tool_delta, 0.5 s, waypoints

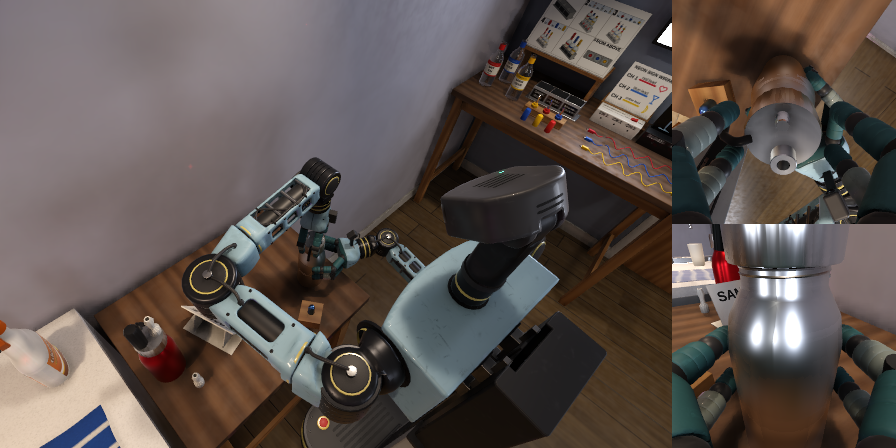R 33 858 559, -95 8 -30, -30 -1 95, 66, tips 19 -41 130, 19 42 131, -19 43 131, -19 -41 131. L 29 759 560, 1 100 0, 25 0 97, 64, tips 19 40 130, 19 -40 131, -19 -40 131, -19 41 131. Base. Camera 951, 9 77 63, 99 -11 0

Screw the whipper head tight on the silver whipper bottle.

R497500500500500500485t500526495i501461490m501460490r501538491 L500499472501500461500t500501500i500500500m500500500r500500500 B500500500
